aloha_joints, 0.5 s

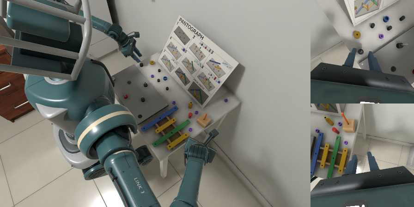R joints 25 108 -56 133 -109 28 16, 345 -366 117, 46 20 -86, 42 -91 1, 31. L joints 80 76 -107 121 -110 39 6, 418 257 72, 37 -35 -86, -70 -71 -1, 36. Torso joints 371. Base. Camera 59 -480 928, 26 43 -87, 82 -57 -4
[1.400, 1.321, -1.861, 2.109, -1.924, 0.682, 0.108, 0.33, 0.432, 1.877, -0.974, 2.313, -1.895, 0.486, 0.275, 0.28, 0.371, 0.000, 0.000, 0.000]

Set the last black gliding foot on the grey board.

[1.341, 1.229, -1.924, 2.008, -2.002, 0.582, 0.150, 0.33, 0.431, 1.875, -0.975, 2.312, -1.899, 0.485, 0.277, 0.28, 0.371, 0.000, 0.000, 0.000]
